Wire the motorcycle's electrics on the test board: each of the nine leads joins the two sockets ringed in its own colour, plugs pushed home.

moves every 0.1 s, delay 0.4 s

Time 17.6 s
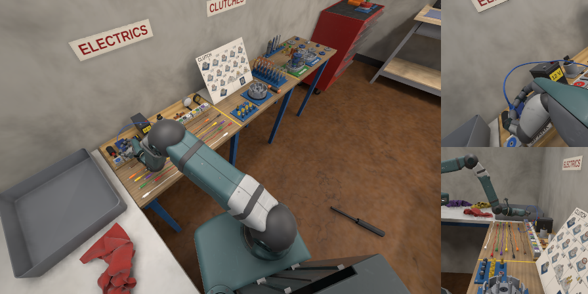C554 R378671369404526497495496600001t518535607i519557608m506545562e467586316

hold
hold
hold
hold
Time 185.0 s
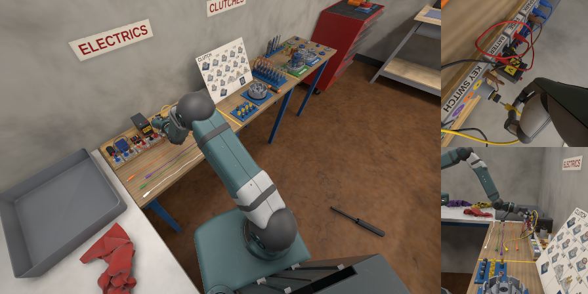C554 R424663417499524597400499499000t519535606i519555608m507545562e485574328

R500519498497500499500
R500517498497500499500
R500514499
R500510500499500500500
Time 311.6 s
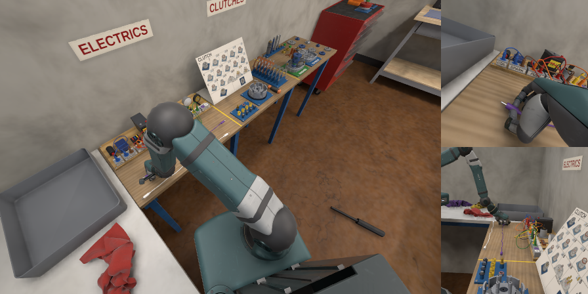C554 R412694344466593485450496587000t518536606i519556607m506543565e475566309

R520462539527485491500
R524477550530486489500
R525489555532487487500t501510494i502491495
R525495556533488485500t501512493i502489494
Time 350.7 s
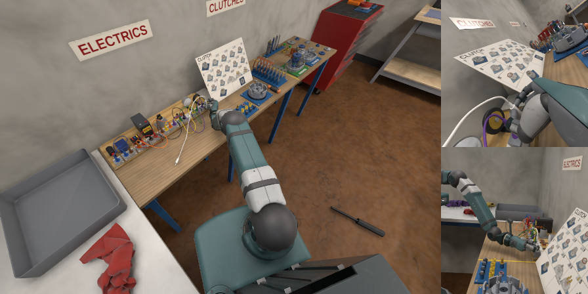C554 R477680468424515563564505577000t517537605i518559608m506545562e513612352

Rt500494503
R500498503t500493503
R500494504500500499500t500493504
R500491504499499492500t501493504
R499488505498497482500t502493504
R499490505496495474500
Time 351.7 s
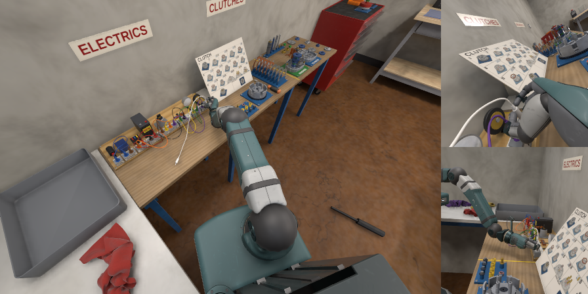C554 R477678468425526561563498578008t516531605i518562608m506545562e513607352

R501500502494487470500
R501499502494486471500
R502498502494485472500t500501500
R502499501494484474500t499503499i500501500m500499504
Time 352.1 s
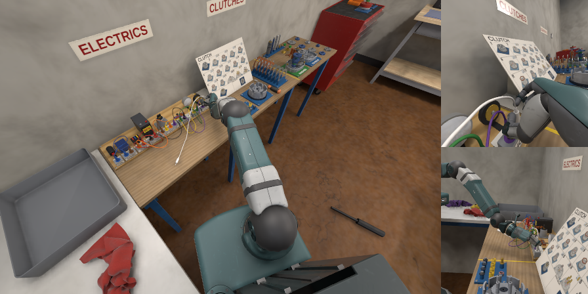C554 R477678468438561549548480585009t518529606i518562608m506545562e513599351

R501500501494483475500m500499506
R500499501495483477500t499502499
R500500501495485481500i499500500m500500506
R500500500496488486500m500500505
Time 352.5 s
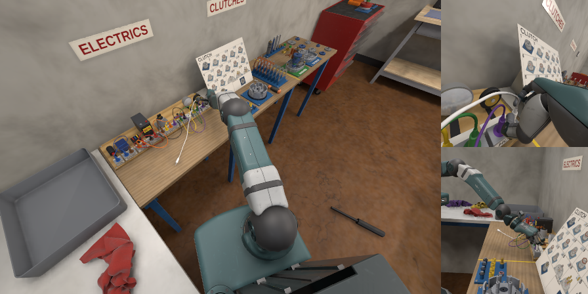C554 R479679468462587532519474595011t519528608i518562608m506545562e513597350

R499500500497490489500m500500505
R499499500498494494500m500500502
R499501500499498498500m500500502
R500500500
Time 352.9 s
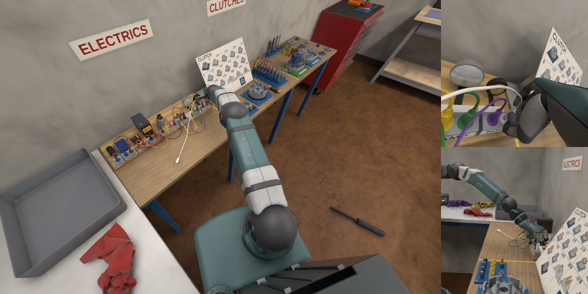C554 R480680468488598517487481597008t518531606i518563608m506544569e513602351

hold
hold
Rt500503500i501496500
R501499501t500505500i501495500
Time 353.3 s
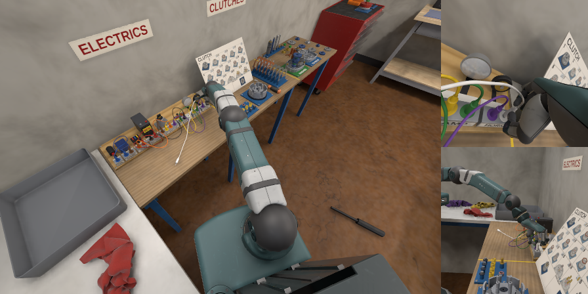C554 R480680468497599513476486596007t518531606i518563608m506544573e512606352

Ri501494500
Ri500494500
Rt499499500i500495500
Rt500500498i501496497
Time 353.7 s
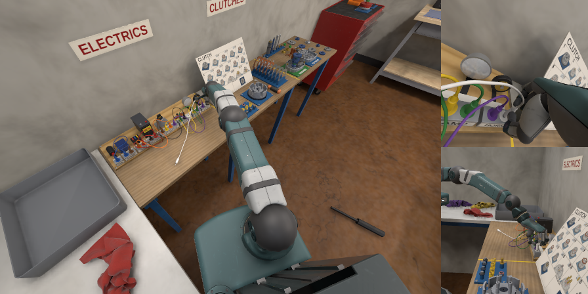C554 R480680468497599513476486596005t518532606i518562608m506544574e512606351

Rt500501498i501497497m500500499
Rt501505498i501496498m500500498
hold
Rm500500498
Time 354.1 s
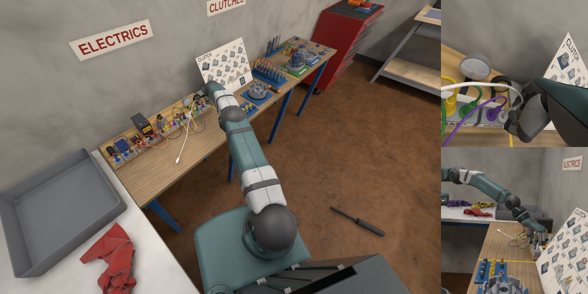C554 R480679468497599514477486596001t518534607i518556609m506544574e512606352

Rt501506498i501495498
Rt501507497i501494497m500500498
hold
Rt501508496i501493496
R501501500
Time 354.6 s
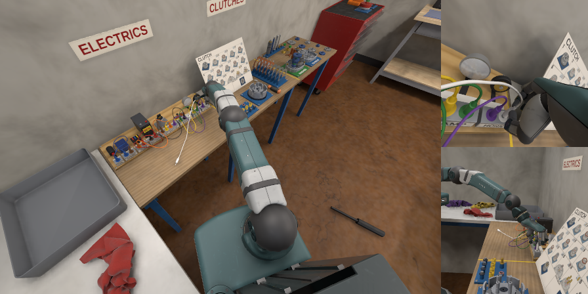C554 R480679468497599514477486596001t518534606i519556608m506544572e512606352

R501503500t501509496i501492496
R501505500
R502508500500500500500t501510495i501491495m500500499
R502511500
R501513499t501511494i502489494
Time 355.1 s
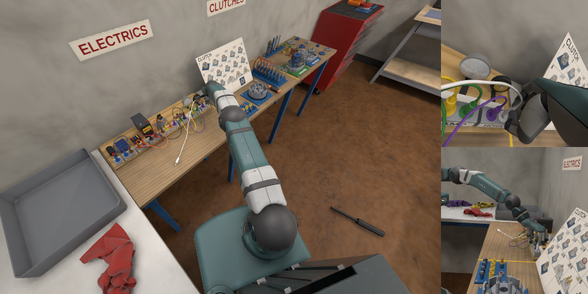C554 R480679468497599514477486596000t518535606i519556608m506544570e512606352

R501514499
R501512500
R501512500t501512494i502488494m500500499
hold
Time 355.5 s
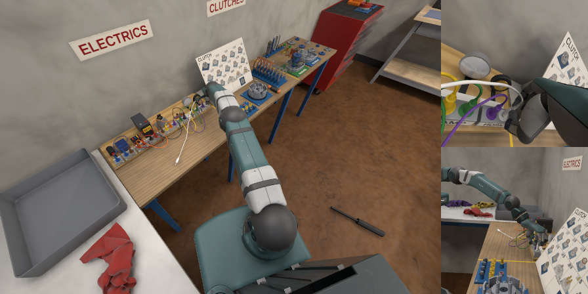C554 R480680468497599514477485596000t518535606i518556608m507544569e512607352

Rt501513494i502486493
R499508498t501514493i498486492m500500499
R500505499
Rt504515492i502485492
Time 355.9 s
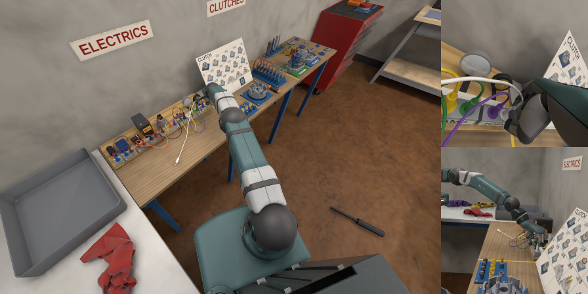C554 R480681469497599515477485596000t518535606i520556608m507544569e512608353

R501505499
R501505499t504517490i503485491m500500499
hold
Rt503513493i502488493
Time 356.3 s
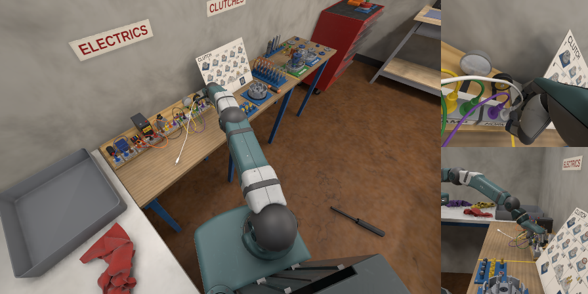C554 R480681468497599514477486596000t516535606i519556607m507544568e512608352

R501504499t501505498i501495498
Rt500499500i500501500m500500501
R501502499t500496500i500503500
R500499499t500494500i500505500
R500488499t500496500
R501474498t500499500i500505500m500500501
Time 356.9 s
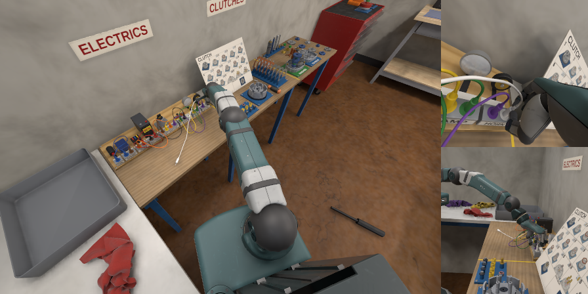C554 R480681468497599514477486596000t516535606i519556607m507544567e512607352

R502462492500499499500t501501500m500500503
R502458483i499502500m500500505
R502473465500497498500
R502491449500495497500m500500503
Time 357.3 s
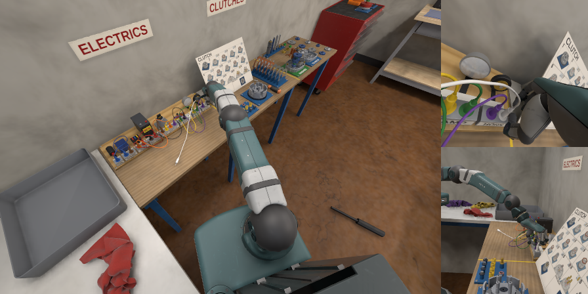C554 R481678467497599514477486596007t516530606i519560607m507544568e512605351

R497501440500493496500
R489504437499491495500m500500501
R481504437499489495500
R476503438499487494500
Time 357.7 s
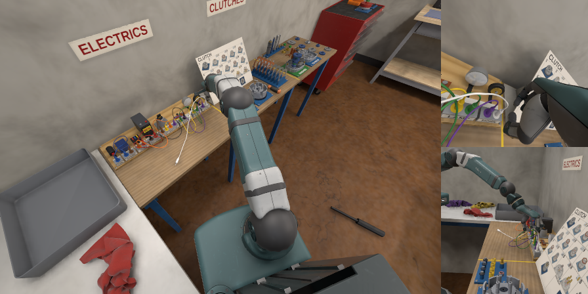C554 R481665456499599514473486595007t517531606i518563607m507544573e513583346

R473501440499486494500
R470501440500486494500
R469501439500485495500
R469501440500484495500
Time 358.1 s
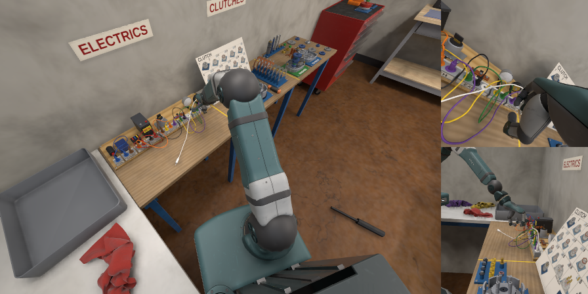C554 R476666430503599515459488590007t517531606i518563607m507544574e512563334

R469503440500484495500
R469505440500484495500
R471511444500484496500
R474517450501486497500
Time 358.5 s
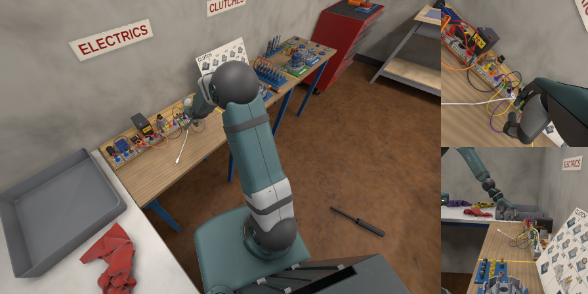C554 R464666404508598517439491579007t517531606i518563607m507544574e508552322

R478523460500488498500
R483527469500491498500
R488526479500494499500
R493521487500497500500
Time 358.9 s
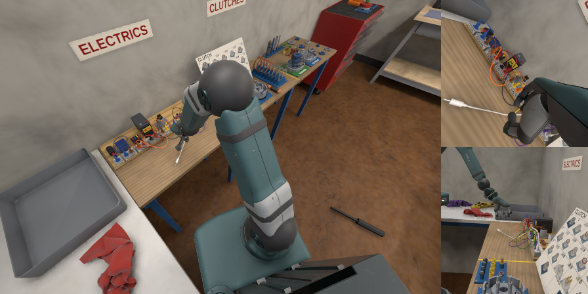C554 R452669380510597521422495563007t517531606i518563607m507544574e503547312

R496513493
R498505497
hold
hold
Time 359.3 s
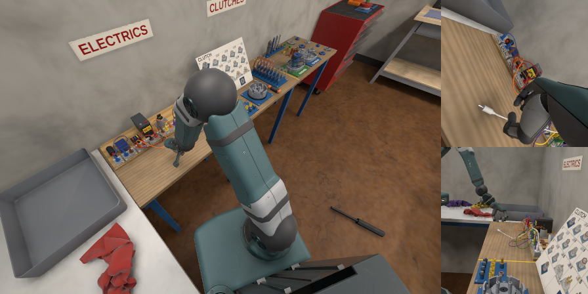C554 R447679369510597523415496553007t517531606i518563607m507544574e496551312

hold
R499511499
R499522498500499500500
R499526498
R499524498
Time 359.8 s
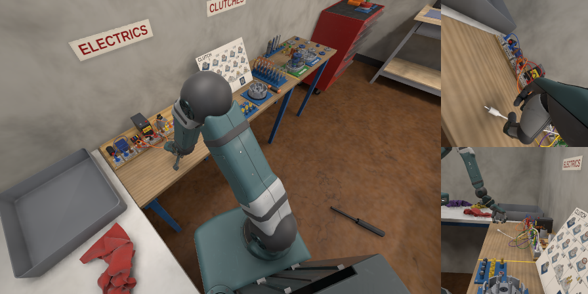C554 R446682368510597523415496553007t517531606i518563607m507544574e494552313

R500520498
R500515499
R500508500
hold
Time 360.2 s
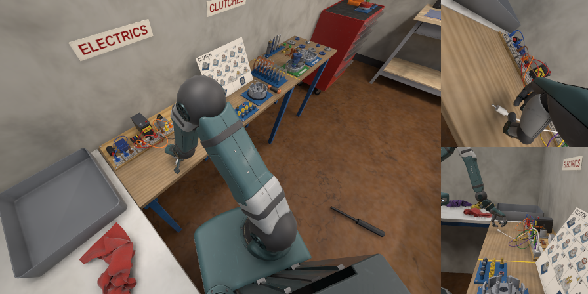C554 R445689367510597523415496552007t517531606i518563607m507544574e491557316

R500501500i500500501
hold
Rt501504501i500496501
hold
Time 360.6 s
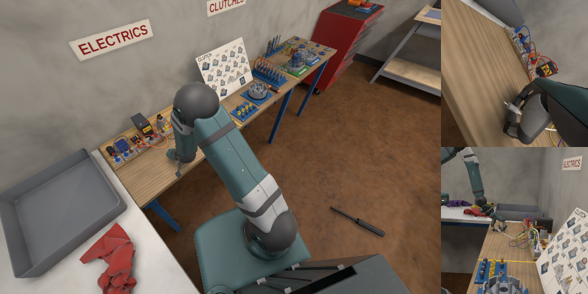C554 R445695367509597523415496552007t517531606i518563607m507544574e488562319

Ri500495500
Rt500503500i501495500
Rt500501498i500497498
Rt501509494i502490494m500500498
Rt502516489i503484489m500500497
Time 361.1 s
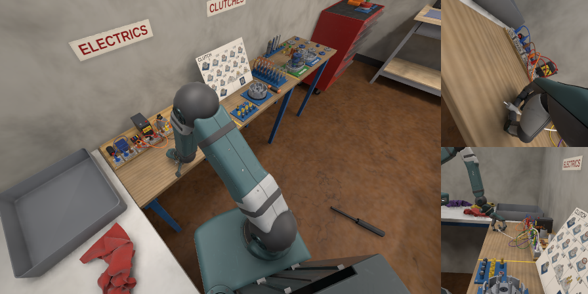C554 R445695367509597523415496552003t518534607i518560608m507544574e488562319

Rt503518489i504483489m500500497
Rt502517491i504482489m500500497
Rm500500497
Rt502515493i503484491m500500497
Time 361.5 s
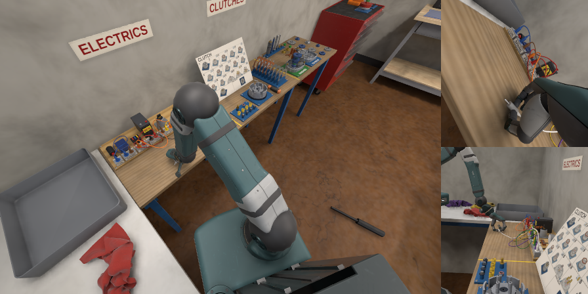C554 R445696367509597523415496552000t518536605i519558607m507544573e488562319

Rt502517491i504482489m500500497
Ri504482488m500500497
Rm500500497
R501501501498504502500m500500497
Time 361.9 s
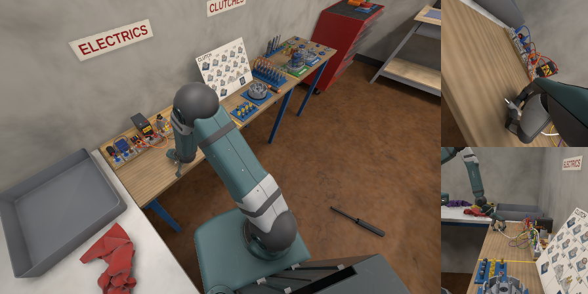C554 R445695367509597523415496552000t518537604i519557607m507544569e488562319

R501501501496508505500
R501501501495512509500
R501501501493515511500m500501499
R501501501492518513500
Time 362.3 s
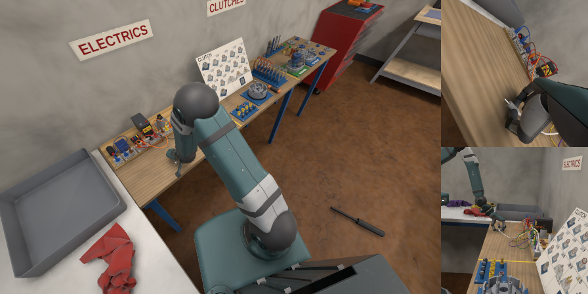C554 R445695367509597522415496553000t518537604i519557607m507544565e488562319

R501501501491519515500t503515492i504483489m500501499
R502500500491519515500t502511495i503487492m500501499
R502501500491519515500t502510496i503488493
R501501500491519515500t502512494i503486491
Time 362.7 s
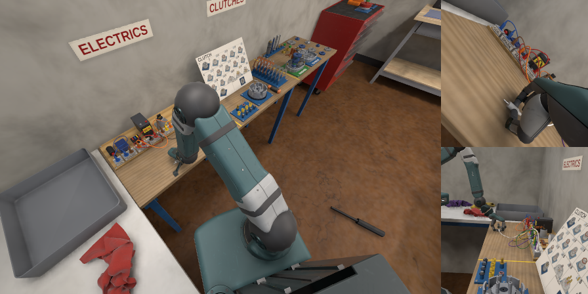C554 R445696366499599513428490569000t517537605i519557607m507544563e488563320

R501502500491518516500t503514493i504484490
R501502499491517515500t503516492i504483488
R501502499491516514500t503517491i504482487
R501502500492514513500
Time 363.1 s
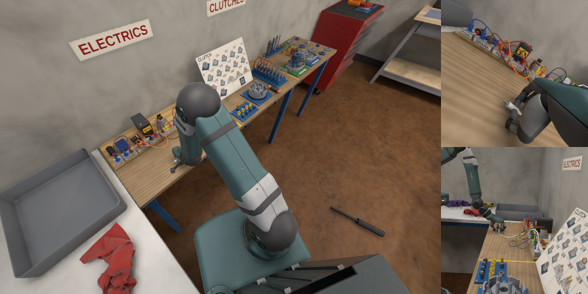C554 R444696366478598503453487588000t517537605i518557607m507546562e488564322

R501502500494511511500
R501502500495508508500
R501502499496506506500
hold
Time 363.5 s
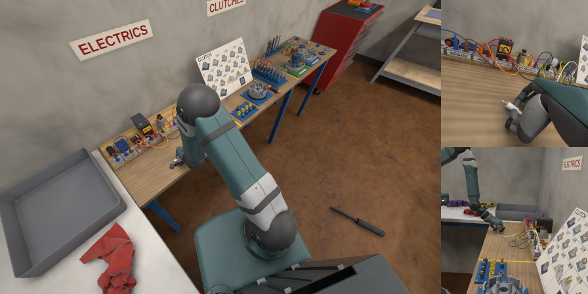C554 R444696366457590499479491597000t518537605i519557607m507546562e488566323

R500502499499501501500
hold
hold
hold
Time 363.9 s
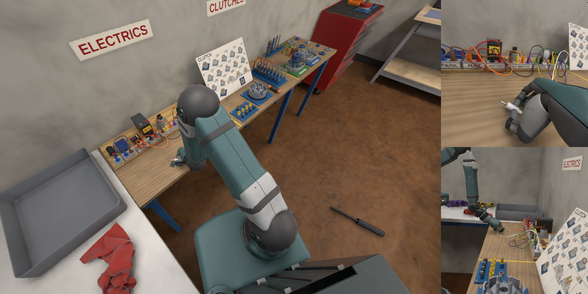C554 R444695366447585499491496600000t517537605i519557607m507546562e488567324

R501489500501499500500
R501474500503498498500
R502457502509492495500t503515492i503484489
R504447506516487490500t503511495i503487492
R507446516522483485500t502507497i502490494m500500499
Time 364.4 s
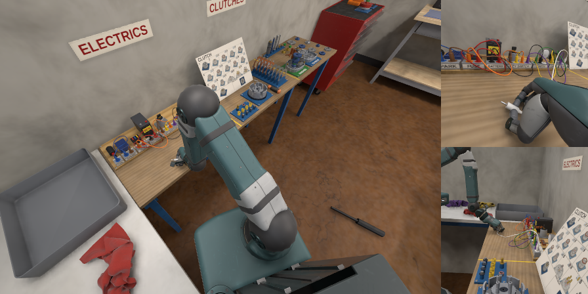C554 R444695366447585499491496600000t517537605i519557607m507546562e488567324

R509451526526482482500t502506498i502492495
R510465537527484480500t501508497i502490494
R511479545528485478500t501511495i501488492m500500501
R511490549529486477500t501513493i502486490
